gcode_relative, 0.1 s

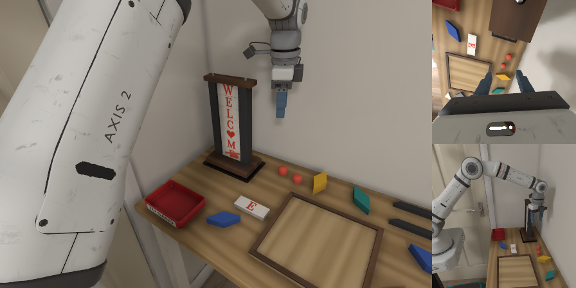R 697 12 244, 0 0 -100, 97 25 0, 54. Base. Camera 113 -180 526, 68 49 -54, 54 -84 -8

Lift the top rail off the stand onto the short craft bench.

G91 G1 X-0.8 Y12.1 Z19.5 A0.2 B0.0 C-2.1 S53.9
